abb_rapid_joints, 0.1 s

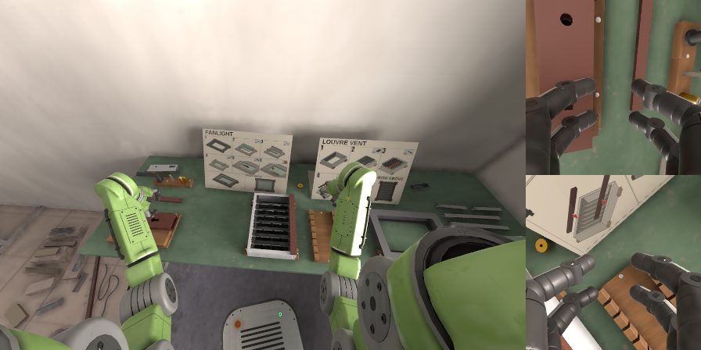R joints 25 -25 58 92 133 130 -108, 460 -373 129, 34 -16 -93, -78 -60 -18, 33, tips 18 -24 146, 18 25 147, -18 24 147, -18 -24 146. L joints 20 -7 54 72 142 116 -70, 567 372 115, 39 13 -91, 91 -22 35, 33, tips 18 24 147, 18 -24 147, -18 -24 146, -18 25 146. Torso joints 751. Base. Camera 110 -12 744, 64 -12 -76, -18 -98 0
T_ROB_R: MoveAbsJ [24.9,-24.6,58.3,91.8,132.8,130.1,-107.5], vmax, fine, tool0;
T_ROB_R: g_MoveTo 32.6;
T_ROB_R: Set_thumb [18.3,-24.0,146.2];
T_ROB_R: Set_index [18.4,24.7,146.7];
T_ROB_R: Set_middle [-18.4,24.3,147.0];
T_ROB_R: Set_ring [-18.4,-23.7,146.1];
T_ROB_L: MoveAbsJ [19.8,-7.1,53.9,71.7,141.7,115.8,-69.5], vmax, fine, tool0;
T_ROB_L: g_MoveTo 32.5;
T_ROB_L: Set_thumb [18.5,24.1,146.7];
T_ROB_L: Set_index [18.4,-24.4,147.0];
T_ROB_L: Set_middle [-18.4,-24.2,146.5];
T_ROB_L: Set_ring [-18.4,24.6,146.3];
Set_torso [750.6];
Set_base [0.0,0.0,0.0];

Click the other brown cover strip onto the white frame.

T_ROB_R: MoveAbsJ [25.1,-24.6,58.3,91.8,132.9,130.1,-107.6], vmax, fine, tool0;
T_ROB_R: g_MoveTo 32.5;
T_ROB_R: Set_thumb [18.3,-23.3,146.2];
T_ROB_R: Set_index [18.4,24.4,146.8];
T_ROB_R: Set_middle [-18.4,25.0,146.5];
T_ROB_R: Set_ring [-18.4,-23.4,146.0];
T_ROB_L: MoveAbsJ [19.7,-7.3,54.0,71.9,141.5,115.9,-69.5], vmax, fine, tool0;
T_ROB_L: g_MoveTo 32.6;
T_ROB_L: Set_index [18.4,-24.5,146.9];
T_ROB_L: Set_middle [-18.4,-24.3,146.4];
T_ROB_L: Set_ring [-18.4,24.7,146.2];
Set_base [31.8,40.7,-1.9];
